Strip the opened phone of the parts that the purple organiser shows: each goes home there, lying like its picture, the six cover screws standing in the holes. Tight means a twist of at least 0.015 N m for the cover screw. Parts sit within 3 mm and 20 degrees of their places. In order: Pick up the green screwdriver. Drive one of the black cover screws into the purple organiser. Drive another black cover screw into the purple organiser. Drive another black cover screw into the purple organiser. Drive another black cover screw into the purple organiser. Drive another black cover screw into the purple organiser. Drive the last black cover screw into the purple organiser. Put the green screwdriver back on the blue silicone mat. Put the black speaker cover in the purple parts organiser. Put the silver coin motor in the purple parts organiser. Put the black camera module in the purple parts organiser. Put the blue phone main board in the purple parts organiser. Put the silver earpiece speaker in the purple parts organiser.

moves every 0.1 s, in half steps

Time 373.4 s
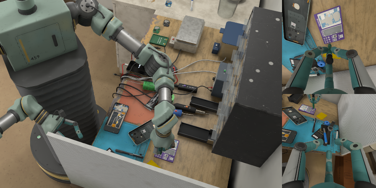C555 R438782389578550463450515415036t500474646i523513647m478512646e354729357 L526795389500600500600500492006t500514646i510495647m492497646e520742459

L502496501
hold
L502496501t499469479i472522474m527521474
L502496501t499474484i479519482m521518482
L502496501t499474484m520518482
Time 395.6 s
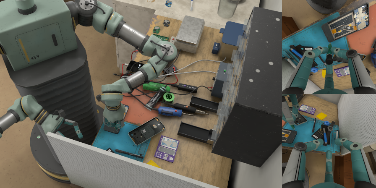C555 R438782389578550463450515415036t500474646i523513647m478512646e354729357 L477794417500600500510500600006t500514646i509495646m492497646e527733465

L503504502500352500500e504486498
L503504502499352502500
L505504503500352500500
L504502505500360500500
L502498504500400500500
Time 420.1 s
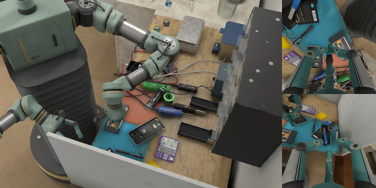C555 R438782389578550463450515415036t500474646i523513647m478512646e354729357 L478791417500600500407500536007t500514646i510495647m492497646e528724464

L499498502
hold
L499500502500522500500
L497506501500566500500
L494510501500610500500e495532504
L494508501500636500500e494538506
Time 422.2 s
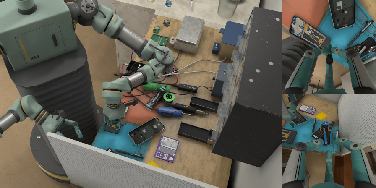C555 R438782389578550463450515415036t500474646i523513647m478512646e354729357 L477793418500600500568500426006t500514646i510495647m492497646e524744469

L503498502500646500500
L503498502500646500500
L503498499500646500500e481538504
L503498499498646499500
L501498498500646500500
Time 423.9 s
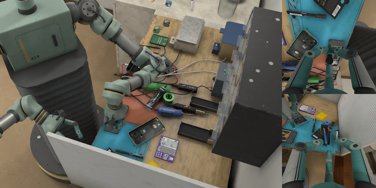C555 R438782389578550463450515415036t500474646i523513647m478512646e354729357 L478793417500600500407500465007t500514646i510495647m492497646e516759471

hold
L498498503
L498502503e503494499
L498506503e503494499
L499506502500478500500
L499504502500434500500
L499500504500390500500t499473483i479518482
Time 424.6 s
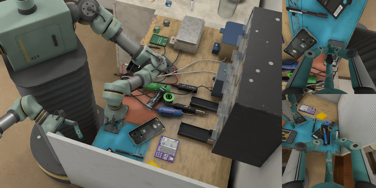C555 R438782389578550463450515415036t500474646i523513647m478512646e354729357 L478794417500600500411500454007t500514646i510495647m492497646e517757471

L498500506500364500500t499471481i475520479m523520479e521470501
L496500507500356500500t499468478i472522475m526522475
L497500505500354500500t499466476i469523471m529523471e515472495
L495500504500354500500
L495500504500354500500t499467476
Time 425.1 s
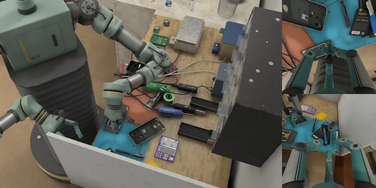C555 R438782389578550463450515415036t500474646i523513647m478512646e354729357 L478795418500600500493500400006t500514646i510495647m492497646e522750471

L493500503500354500500e512472493
L494500501500354500500
L494500501500354500500
L496500499500354500500e508476491
L496500499500354500500
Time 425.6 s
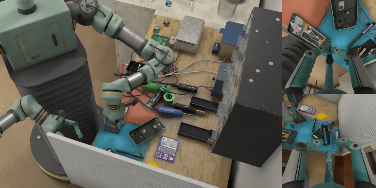C555 R438782389578550463450515415036t500474646i523513647m478512646e354729357 L477794418500600500584500446006t500514646i510495647m492497646e524743469

L497500498500354500500
L497500498500354500500e507478490
L497500498500354500500
L498500496500354500500
L499500497500354500500e505480492
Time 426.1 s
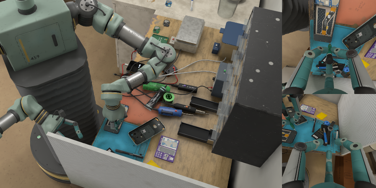C555 R438782389578550463450515415036t500474646i523513647m478512646e354729357 L476794417500600500588500548006t500514646i510495647m492497646e526737467

L501500498500354500500
L501500498500354500500
L503500499500354500500e503482495
L503500499500354500500
L502500501500354500500
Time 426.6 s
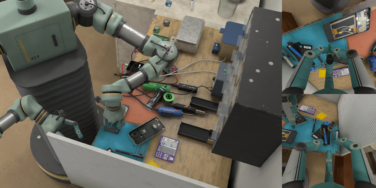C555 R438782389578550463450515415036t500474646i523513647m478512646e354729357 L477795417500600500501500600006t500514646i510495647m492497646e527732465

L503500502500354500500
L502500504500354500500e504484498
L504500505500354500500
L502498504500376500500
L502496504500420500500
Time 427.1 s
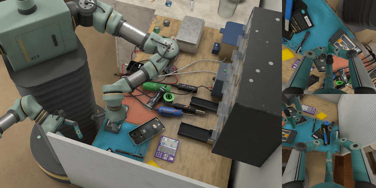C555 R438782389578550463450515415036t500474646i523513647m478512646e354729357 L477794417500600500414500550006t500514646i510495647m492497646e528728465

L501494503
Lt499468478i471522473m527522474
L499492502t499473483i478519481m521519481
L499490502t499474485i479518483m519519483
L499490502
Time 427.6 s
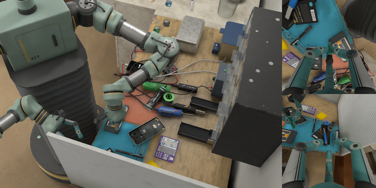C555 R438782389578550463450515415036t500474646i523513647m478512646e354729357 L478794417500600500407500536006t500514646i510495647m492497646e528726465

L497490501t499472483
L497490501t499470480
L497490501
L498488503t499471481
L498488503t499472482i479519482
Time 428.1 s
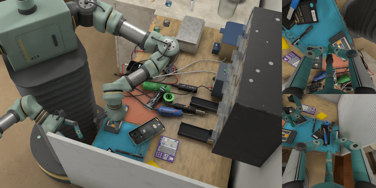C555 R438782389578550463450515415036t500474646i523513647m478512646e354729357 L478792417500600500407500536007t500514646i510495647m492497646e528725464

L499488502
hold
hold
L499496502
hold
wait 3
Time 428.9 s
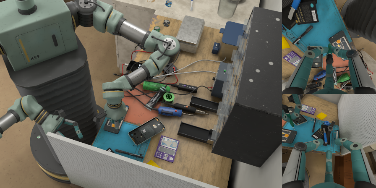C555 R438782389578550463450515415036t500474646i523513647m478512646e354729357 L478791417500600500407500536007t500514646i510495647m492497646e528724464

hold
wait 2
L497506501500546500500
L496512499500594500500e493530500
L494512498500634500500e492540502
L493504500500644500500t499469479i476520479m523520479e493536503
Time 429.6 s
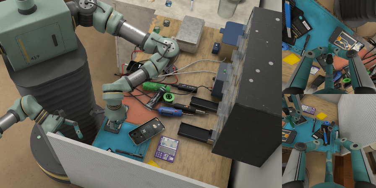C555 R438782389578550463450515415036t500474646i523513647m478512646e354729357 L477793417500600500437500578007t500514646i510495647m492497646e528728465

L494500501498646499500t499467477i472522475m527521475
L493498503500646500500t499465475i469523471m530522471
L495498504500646500500t499466476
L495496504500646500500e492528505
L497498505500646500500i470523471m529522471
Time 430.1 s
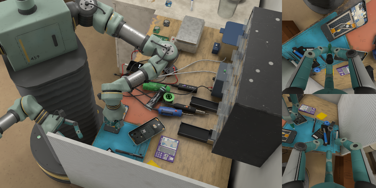C555 R438782389578550463450515415036t500474646i523513647m478512646e354729357 L476793417500600500538500592006t500514646i510495647m492497646e527733465

L497498505500646500500
L497498505500646500500e491532506
L498498506500646500500
L498498506500646500500
L501498506500646500500
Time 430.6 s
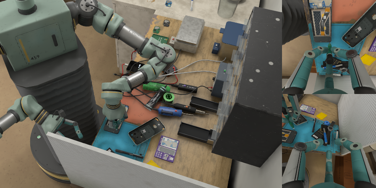C555 R438782389578550463450515415036t500474646i523513647m478512646e354729357 L476793418500600500599500511006t500514646i510495647m492497646e525739467

L499496504500646500500e491528506
L501496506500646500500
L502496504498646499500e487536508
L503498502498646499500
L502498501500646500500
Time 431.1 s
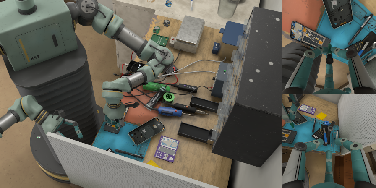C555 R438782389578550463450515415036t500474646i523513647m478512646e354729357 L477793418500600500558500418006t500514646i510495647m492497646e523745469

L502498501500646500500e482536505
L503498499500646500500
L503498499500646500500
L503498499498646499500e477540502
L501496498498646499500
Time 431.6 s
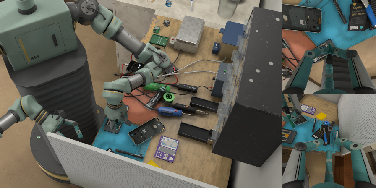C555 R438782389578550463450515415036t500474646i523513647m478512646e354729357 L478793418500600500456500410006t500514646i510495647m492497646e520752470

L501498498500646500500
L499498497500638500500e473536497
L498500499500598500500
L497502501
hold
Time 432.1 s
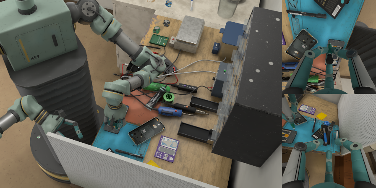C555 R438782389578550463450515415036t500474646i523513647m478512646e354729357 L478793417500600500407500464006t500514646i510495647m492497646e516759471

Lt499471480i476520478m523520478
Lt499474484i480519483m519518483
hold
Lt499473483
Lt499471482
hold
L499498502
Le503494499
L502502501
L502504501e504494501
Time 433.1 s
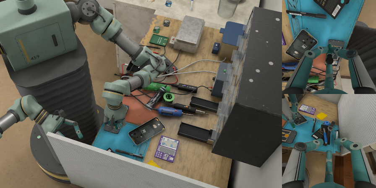C555 R438782389578550463450515415036t500474646i523513647m478512646e354729357 L478794417500600500407500464007t500514646i510495647m492497646e516758471

L499508502500494500500e503498502
L498506503500454500500t499473483e509488501
L498506506500408500500t499470480i476520478m523520479
L500506507500370500500t499468478i472521475m526521476
L500506507500356500500t499466476i469523471m529522472e519472500
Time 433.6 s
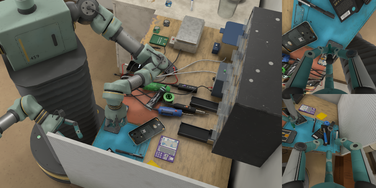C555 R438782389578550463450515415036t500474646i523513647m478512646e354729357 L478794417500600500422500438006t500514646i510496647m492497646e519754471

L497506508500354500500
L496506507502352501500i470523471e512478496
L494504506502352501500e512476496
L494506506502352501500e510476495
L495506504500352500500e509476494
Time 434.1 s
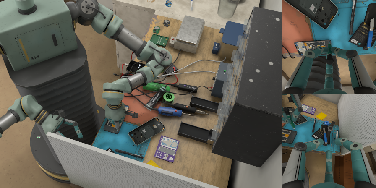C555 R438782389578550463450515415036t500474646i523513647m478512646e354729357 L478794418500600500527500404006t500514646i510496647m492497646e523747470

L493506503500352500500
L494506501500352500500
L494506501502352501500e507478490
L496506499502352501500
L496506499502354501500
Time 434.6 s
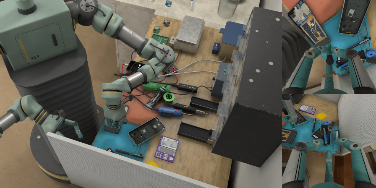C555 R438782389578550463450515415036t500474646i523513647m478512646e354729357 L477794418500600500597499477006t500514646i510496647m492497646e525741468

L496506499500354500500e505482492
L497506501500352500500
L498506499499352502500
L498506499499352502500e503484495
L501506498499352502500
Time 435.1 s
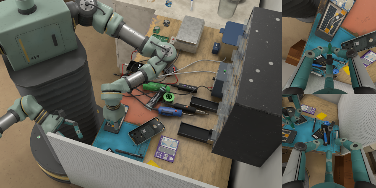C555 R438782389578550463450515415036t500474646i523513647m478512646e354729357 L476794417500600499567500574006t500514646i510496647m492497646e526735466

L500506500502352501500
L503506499500352500500e503486495
L503506499500352500500
L503506502500352500500
L505506503500352500500
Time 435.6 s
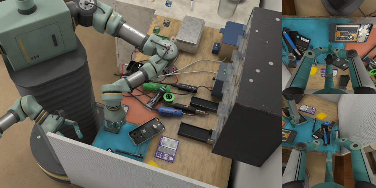C555 R438782389578550463450515415036t500474646i523513647m478512646e354729357 L477794416500600500467500595006t500514646i510496647m492497646e527731465

L504506505500354500500e503488499
L504504505500360500500
L502498504500400500500
L502494504
L501492503500482500500
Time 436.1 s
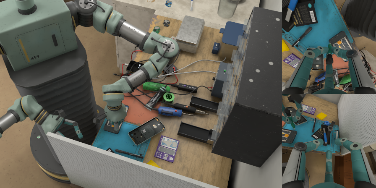C555 R438782389578550463450515415036t500474646i523513647m478512646e354729357 L478794417500600500408500538006t500514646i510496647m492497646e528727464

Lt500468478i472521475m526522475
Lt500473483i479518483m519519483
Li480518483m518519483
hold
Lt500472482
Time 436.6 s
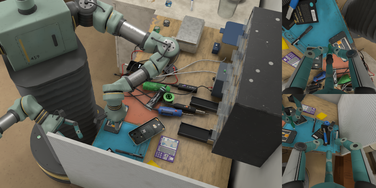C555 R438782389578550463450515415036t500474646i523513647m478512646e354729357 L478793417500600500407500536007t500514646i510495647m492497646e528726465

L499498502500508500500
L497496501500548500500
L494494501500594500500
L494492501500628500500e496522502
L493494503500642500500t500470479i476520479m523520479
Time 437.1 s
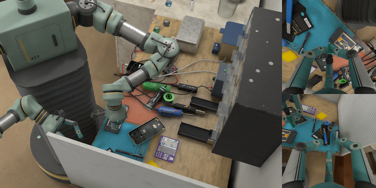C555 R438782389578550463450515415036t500474646i523513647m478512646e354729357 L477793417500600500430500571007t500514646i510495647m492497646e528727465

L493498503500644500500t500467477i472521475m526522475
L493498503500646500500t500466475i470523471m529523471
L495498504500646500500e492530505
L495496504500646500500
L497498505500646500500
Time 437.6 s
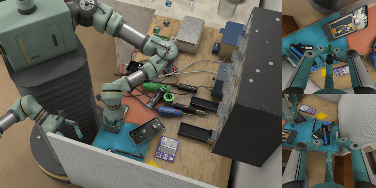C555 R438782389578550463450515415036t500474646i523513647m478512646e354729357 L477793417500600500528500596006t500514646i510495647m492497646e527733466

L497498505500646500500
L498498506500646500500e493530507
L498498506500646500500
L498498506500646500500
L499498504500646500500e490532508
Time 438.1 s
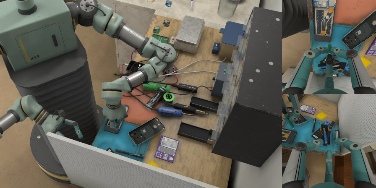C555 R438782389578550463450515415036t500474646i523513647m478512646e354729357 L476793418500600500598500522006t500514646i510495647m492497646e526739468

L502496504498646499500
L502498504500646500500
L502498504500646500500e489534510
L502498504500646500500
L503498502500646500500
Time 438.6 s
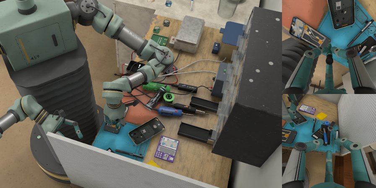C555 R438782389578550463450515415036t500474646i523513647m478512646e354729357 L477793418500600500566500425006t500514646i510495647m492497646e523745470

L504496501498646499500e484534506
L503496499498646499500
L501498498500646500500
L501498498500646500500e478538500
L501498498500646500500
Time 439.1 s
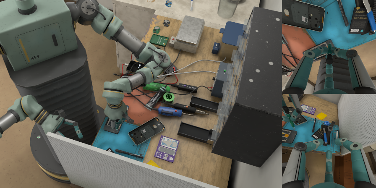C555 R438782389578550463450515415036t500474646i523513647m478512646e354729357 L478793418500600500466500406006t500514646i510495647m492497646e520752471

L501498498500646500500e471544500
L499498497498638499500
L498500499498598499500
L498502499
L499502502500516500500
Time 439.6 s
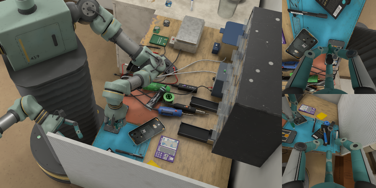C555 R438782389578550463450515415036t500474646i523513647m478512646e354729357 L478793417500600500407500464006t500514646i510495647m492497646e516759471

Lt499471481i475520479m523520479
Lt499474483i480518483m519518483
hold
Lt499473483
Lt499471481
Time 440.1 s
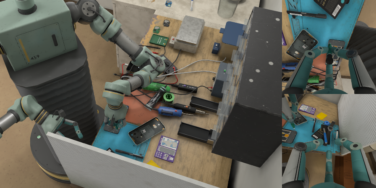C555 R438782389578550463450515415036t500474646i523513647m478512646e354729357 L478793417500600500406500465007t500514646i510495647m492497646e515759471

hold
hold
Lt499472482e505492496
L497500501
L497504501e506492499
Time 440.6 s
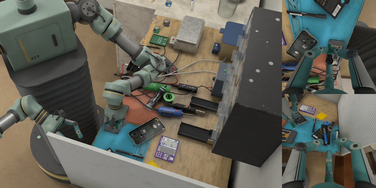C555 R438782389578550463450515415036t500474646i523513647m478512646e354729357 L478794417500600500406500465007t500514646i510495647m492497646e516758471

L499508502500492500500e503496499
L501506503500452500500e509488501
L498504506500406500500t499470480i476520479m523520479
L497504508500370500500t499468478i472521475m526521476
L498504506500358500500t500466476i469523471m529523472e517472499
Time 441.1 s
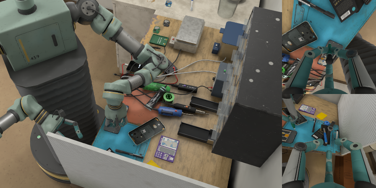C555 R438782389578550463450515415036t500474646i523513647m478512646e354729357 L478794418500600499429500430006t500514646i510495647m492496646e519754471

L498504506500354500500
L496504507502352501500
L496504507502352501500e512474496
L494504506502352501500e510476495
L495504504500352500500e509480497
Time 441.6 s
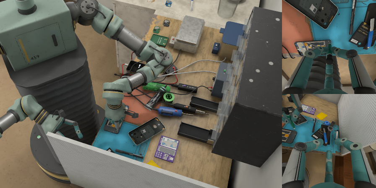C555 R438782389578550463450515415036t500474646i523513647m478512646e354729357 L477794418500600500526500404006t500514646i510495647m492497646e523747470

L493504503500352500500
L493504503500352500500
L494504501502352501500e507478490
L496504499502352501500
L496504499502352501500
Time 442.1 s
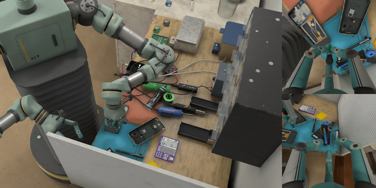C555 R438782389578550463450515415036t500474646i523513647m478512646e354729357 L477794418500600500597500477006t500514646i510495647m492497646e525741469

L496504499500354500500
L498504499500354500500e504480491
L499504497500352500500
L499504497499352502500
L501504498500352500500e503486495
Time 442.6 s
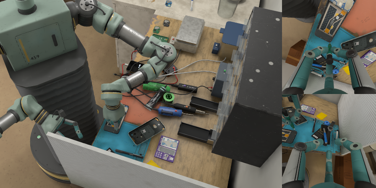C555 R438782389578550463450515415036t500474646i523513647m478512646e354729357 L476794417500600500567500574006t500514646i510495647m492497646e526735466

L501504498500352500500
L503504499502352501500
L503504499499352502500
L503504502500352500500e504484498
L505504503500352500500
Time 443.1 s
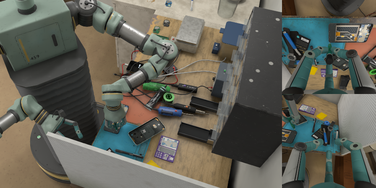C555 R438782389578550463450515415036t500474646i523513647m478512646e354729357 L477794416500600500467500595006t500514646i510495647m492497646e527731465

L503500502500354500500
L503500502500362500500
L502498504500400500500
L502496504
L501494503
